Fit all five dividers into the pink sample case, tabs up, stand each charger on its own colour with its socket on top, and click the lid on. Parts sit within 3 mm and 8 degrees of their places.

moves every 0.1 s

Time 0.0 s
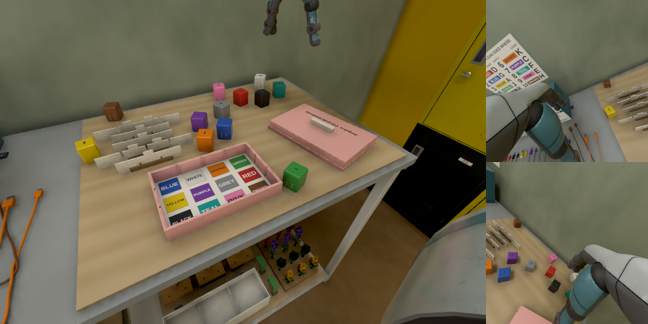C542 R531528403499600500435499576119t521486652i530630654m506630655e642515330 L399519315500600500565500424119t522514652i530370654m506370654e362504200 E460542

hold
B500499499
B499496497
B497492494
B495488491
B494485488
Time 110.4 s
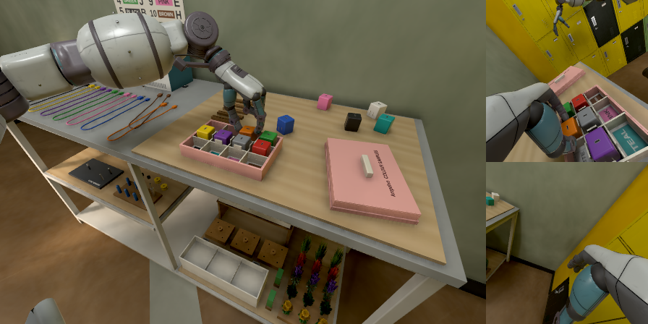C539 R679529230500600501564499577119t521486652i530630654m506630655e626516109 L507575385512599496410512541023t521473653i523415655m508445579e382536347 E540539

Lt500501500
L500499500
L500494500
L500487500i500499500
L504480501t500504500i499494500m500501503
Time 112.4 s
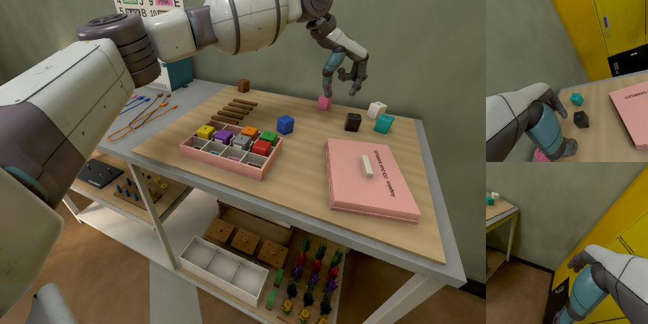C539 R679529230500600500564499577119t521486652i530630654m506630655e626515109 L579560413506600498401506489031t521478653i522406655m508446592e445524367 E540539

L554502521502488501500e556492498
L554503520502488501500e558495495
L554504521502488500500e560495492
L554505521502488500500e563495488
L552507520502488501500
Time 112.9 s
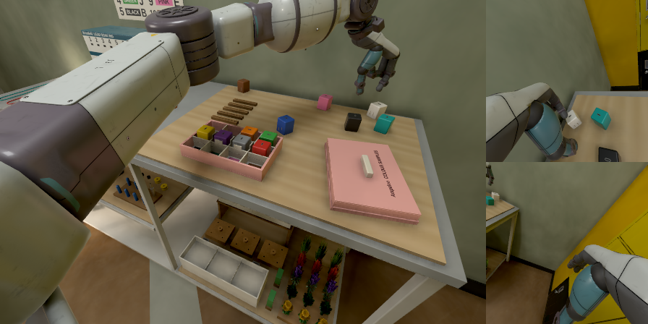C539 R679529230500600500564499577119t521486652i530630654m506630655e626515109 L606562423505600500405504469031t521478653i522406655m508446592e477521364 E540539

L547509518502489501500
L536511514502493500500
L524512510502496500500
L511512506
L503510503
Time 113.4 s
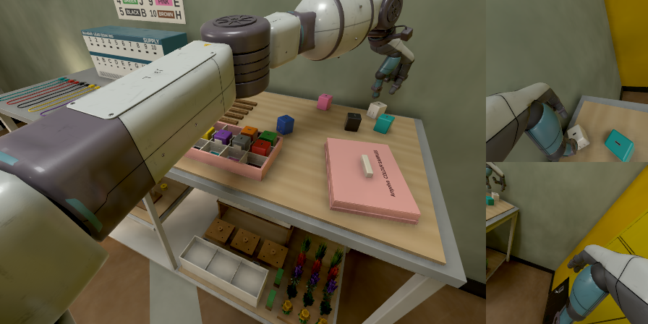C539 R679529230500600501564499577119t521486652i530630654m506630655e625515109 L620567428503600501408503461031t521478653i522406655m508446592e500523356 E540539

L499506502
hold
hold
hold
L500504500
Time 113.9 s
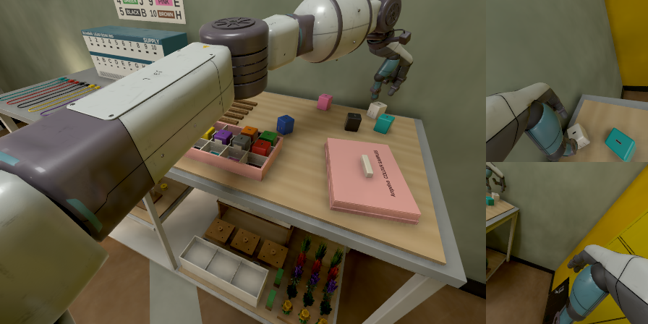C539 R679529230500600501564499577119t521486652i530630654m506630655e626516109 L620569428504600501408504460031t521478653i522406655m508446592e500524356 E540539

L499508501500501500500
L499513501
L500516500t500499500i500502500
L500516500t500495500i500505500
L500513500i500505500e498503501
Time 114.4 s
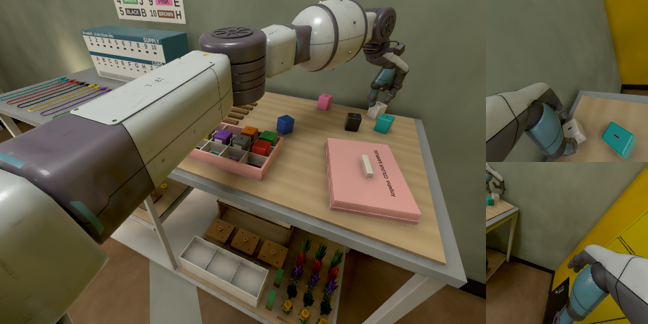C539 R679529230500600501564499577119t521486652i530630654m506630655e626516109 L620575429504600501408504461027t521475653i522409655m508446592e499528357 E540539

L500507500t500496500i500506500
L500503499t500497500i500506500
L500501500t500497500i501506500
Lt500497500i501506500
Lt500499500i500503499
Lt501494499i501507498m500500498
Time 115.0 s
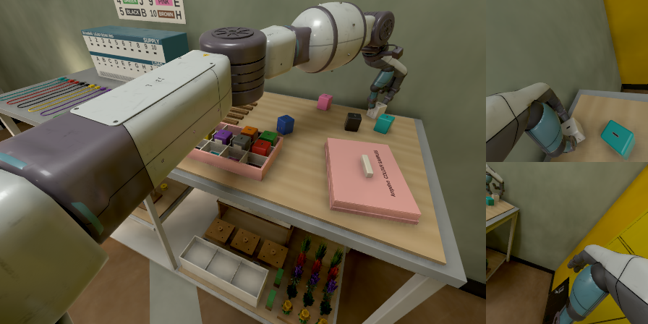C539 R679529230500600501564499577119t521486652i530630654m506630655e626516109 L620577429504600501408504461021t521472653i523416655m508446592e499528357 E540539

L500500500t501490498i501510497m500501496
L500494500t501489498i502511498
L499488499t501488498m500500496
L492480497500501500500m500500496
L482476495500503500500i501511497m500500496
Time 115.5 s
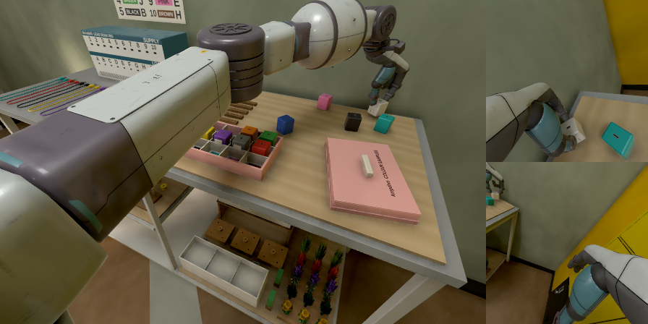C539 R679529230500600501564499577119t521486652i530630654m506630655e625516109 L619573428504600501408504462019t522471653i523417655m509446586e497526357 E540539

L469474492500506499500m500500496
L459477489500509499500e446490517
L451481487499510499500m500500496e439493516
L448484485499511499500e438496513
L447487484499511499500e439501510
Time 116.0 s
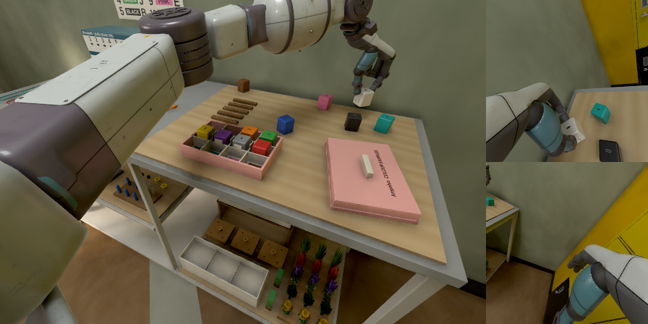C539 R679529230500600501564499577119t521486652i530630654m506630655e626516109 L598562422505600502403506475019t522471653i523417655m509446581e470521365 E540539

L446489483498511499500m500498498e442502507
L445492484498511499500
L445493484498511499500
L446494484498511499500
L446495484498511500500e450507496
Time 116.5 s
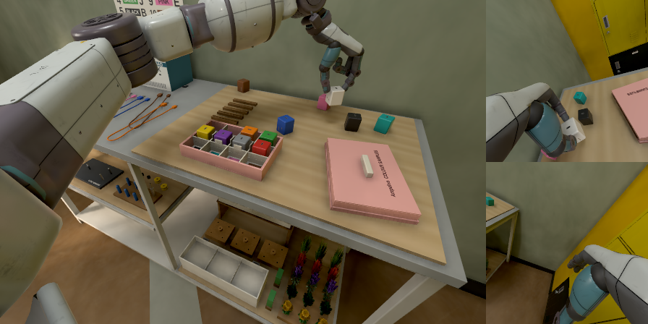C539 R679529230500600501564499577119t521486652i530630654m506630655e626516109 L571557414508600501401508494020t522471653i523417655m509444579e440525367 E540539

L445496484499511500500e451504494
L445497484499511500500e452505492
L445497484498512499500e455507491
L445499484498512499500e456509489
L445499485499511499500e456507487
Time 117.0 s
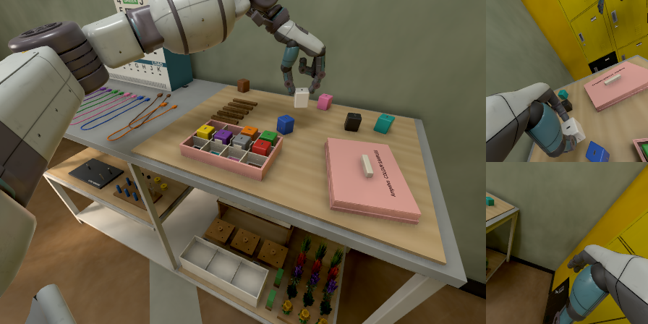C539 R679530230500600501564499577119t521486652i530630654m506630655e626516109 L544556406510599499401510513020t522471653i523417655m509444579e415528362 E540539

L445500484499511500500
L445502484498511500500
L446502484498511500500
L446503484499511500500
L446504484499511500500
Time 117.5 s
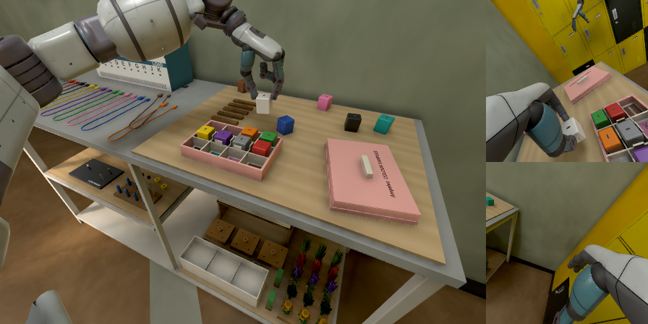C539 R679530230500600501564499577119t521486652i530630654m506630655e626516109 L516557397511599498406511531020t522471653i523417655m509444579e394532354 E540539

L449506485499511500500
L454508487499510500500
L465510490499506500500
L477511493
L488512497
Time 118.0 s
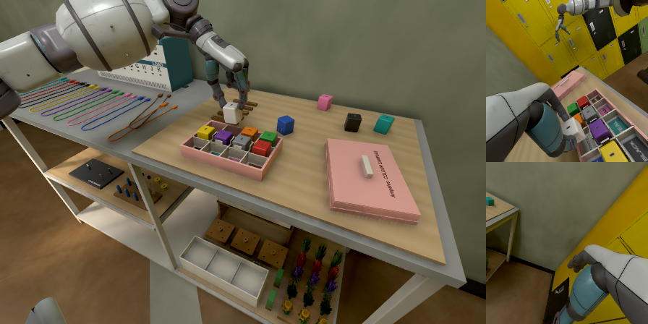C539 R679530230500600501564499577119t521486652i530630654m506630655e626516109 L496561391512599496411512543020t522471653i523417655m509444579e379534345 E540539

L496509499
L500506500499501501500
L500503500
hold
hold
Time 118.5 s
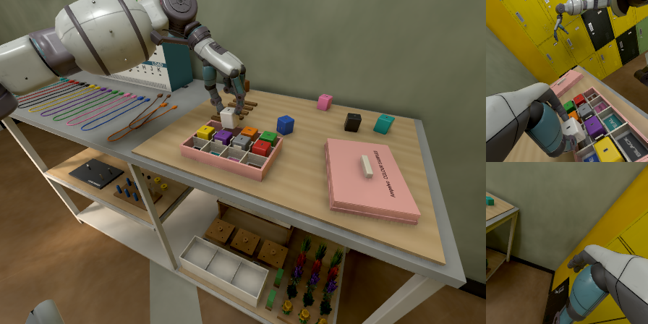C539 R679530230500600501564499577119t521486652i530630654m506630655e626516109 L494564391511599495411512544020t522471653i523417655m509444579e379535344 E540539

L500500500
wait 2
L500503500500499500500
L501508501
L501515501501499500500
L501520500
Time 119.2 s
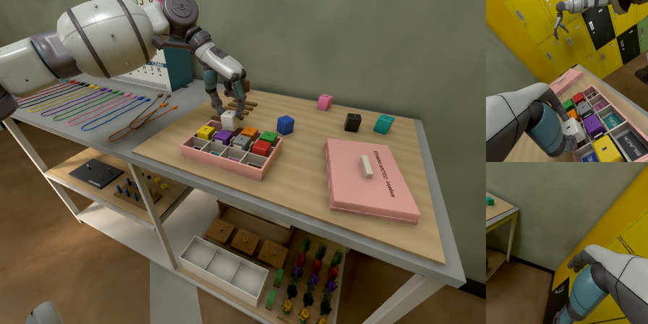C539 R679530230500600501564499577119t521486652i530630654m506630655e626516109 L495567391511599496410512543020t522471653i523417655m509444579e379536344 E540539

L500522500e496499498
L500520500t501491498i501508498
L500513500t500497500i500503500
L500507500t500501500i500499500
hold
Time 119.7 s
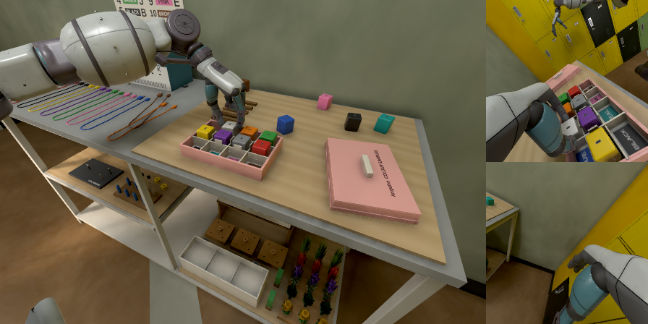C539 R679529230500600501564499577119t521486652i530630654m506630655e626516109 L495575391511599496410512543022t521472653i523416655m509444579e377535343 E540539

Lt500501500
Lt500501500i500499500
Lt501502500i500498500
L500499500
L499494500t500501500
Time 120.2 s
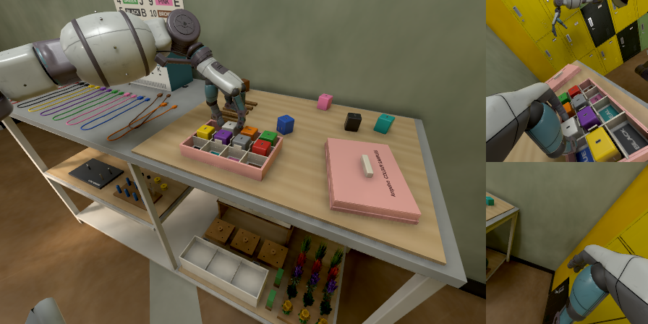C539 R679529230500600501564499577119t521486652i530630654m506630655e626516109 L495575391511599496410512543025t522474653i523413655m509444579e377535343 E540539

L500488500500499500500
L506482501500494500500t500503500i499495500m500501504
L513479503499489501500i499494500m500500507
L520481505499484501500t500503500i499495500m500500507
L525485507500482502500m500500507
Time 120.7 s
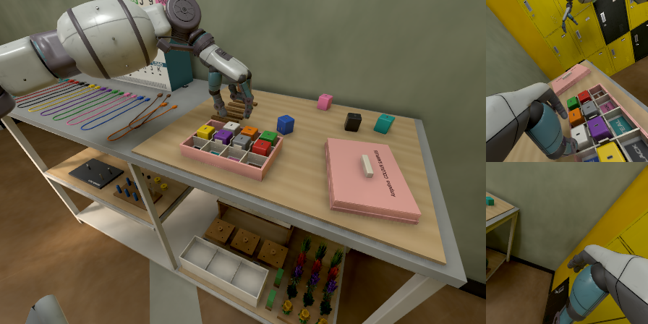C539 R679529230500600501564499577119t521486652i530630654m506630655e626516109 L499567392510599496405511530031t522477653i522407655m509445585e379534344 E540539

L527489508500481501500i500499500m500501506
L529491508500481501500m500501505
L529494508501480501500m500500503
L530496508501480501500m500500502
L530498508501481501500e514494509
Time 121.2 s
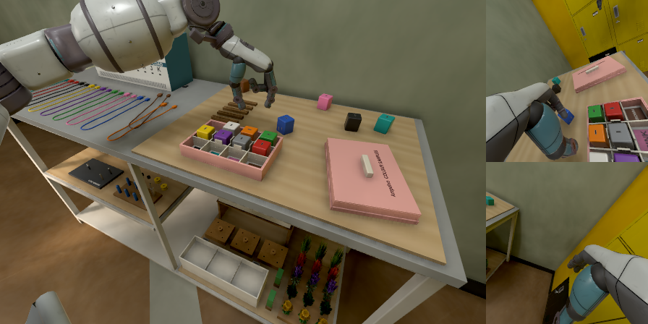C539 R679529230500600501564499577119t521486652i530630654m506630655e626516109 L514562397508600499400508496032t522478653i522406655m509446592e385533349 E540539

L530498508501481501500e517492510
L530499508501480501500
L530502508500480501500
L530504509501481501500
L529505509501481501500
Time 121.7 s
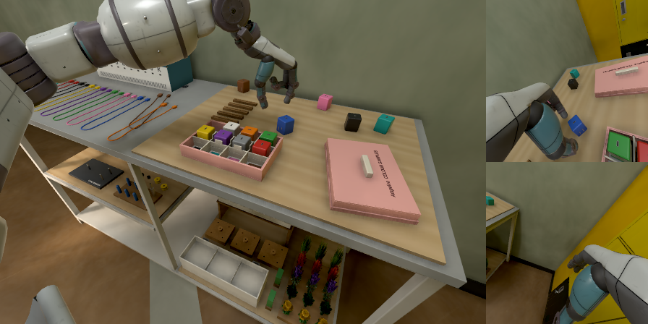C539 R679530230500600501564499577119t521486652i530630654m506630655e626516109 L529563401505600500407505463032t522478653i522406655m509446593e396530355 E540539

L525509507501484501500
L519512504501489501500
L510512502501494501500e509499504
L503509501e500498500
L500505501
